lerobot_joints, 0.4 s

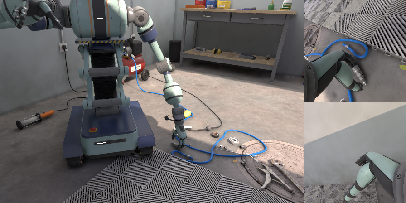R joints 81 49 -66 131 25 -99 131, 552 -207 796, 74 36 -57, 56 -80 22, 96, tips 15 -12 123, 21 106 124, 4 106 125, -13 107 122. L joints -10 30 -18 52 36 -25 15, 214 433 35, -35 -11 -93, -87 -32 37, 61, tips 15 -9 125, 24 -86 125, 6 -85 125, -10 -40 66. Torso joints 6. Camera 1337 -35 844, -89 23 -39, 24 97 3
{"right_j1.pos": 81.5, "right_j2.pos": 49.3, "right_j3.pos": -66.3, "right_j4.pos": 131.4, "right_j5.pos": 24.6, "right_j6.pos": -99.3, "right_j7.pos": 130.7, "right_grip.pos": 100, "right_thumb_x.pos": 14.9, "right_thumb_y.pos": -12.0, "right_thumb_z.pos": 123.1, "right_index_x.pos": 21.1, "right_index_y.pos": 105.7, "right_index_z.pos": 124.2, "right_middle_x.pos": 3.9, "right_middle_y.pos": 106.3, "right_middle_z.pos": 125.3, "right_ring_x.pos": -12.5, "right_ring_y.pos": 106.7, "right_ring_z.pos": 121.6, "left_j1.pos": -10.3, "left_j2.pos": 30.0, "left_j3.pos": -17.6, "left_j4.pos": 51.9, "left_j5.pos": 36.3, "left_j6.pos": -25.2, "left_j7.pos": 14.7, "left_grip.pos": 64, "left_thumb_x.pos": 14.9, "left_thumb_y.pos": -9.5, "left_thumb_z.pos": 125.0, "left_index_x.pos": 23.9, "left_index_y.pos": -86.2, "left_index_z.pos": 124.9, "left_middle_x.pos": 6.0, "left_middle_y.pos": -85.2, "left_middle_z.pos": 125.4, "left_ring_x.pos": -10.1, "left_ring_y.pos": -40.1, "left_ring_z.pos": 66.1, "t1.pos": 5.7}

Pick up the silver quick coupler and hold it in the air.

{"right_j1.pos": 81.4, "right_j2.pos": 49.3, "right_j3.pos": -66.3, "right_j4.pos": 131.4, "right_j5.pos": 24.6, "right_j6.pos": -99.3, "right_j7.pos": 130.7, "right_grip.pos": 100, "right_thumb_x.pos": 14.9, "right_thumb_y.pos": -12.0, "right_thumb_z.pos": 123.1, "right_index_x.pos": 21.1, "right_index_y.pos": 105.6, "right_index_z.pos": 124.3, "right_middle_x.pos": 3.9, "right_middle_y.pos": 106.3, "right_middle_z.pos": 125.3, "right_ring_x.pos": -12.6, "right_ring_y.pos": 106.7, "right_ring_z.pos": 121.6, "left_j1.pos": -15.6, "left_j2.pos": 34.8, "left_j3.pos": -19.4, "left_j4.pos": 62.3, "left_j5.pos": 37.2, "left_j6.pos": -28.6, "left_j7.pos": 12.4, "left_grip.pos": 77, "left_thumb_x.pos": 14.8, "left_thumb_y.pos": -1.3, "left_thumb_z.pos": 124.2, "left_index_x.pos": 23.9, "left_index_y.pos": -93.0, "left_index_z.pos": 124.9, "left_middle_x.pos": 6.1, "left_middle_y.pos": -91.8, "left_middle_z.pos": 124.6, "left_ring_x.pos": -9.1, "left_ring_y.pos": -40.1, "left_ring_z.pos": 66.1, "t1.pos": 5.8}
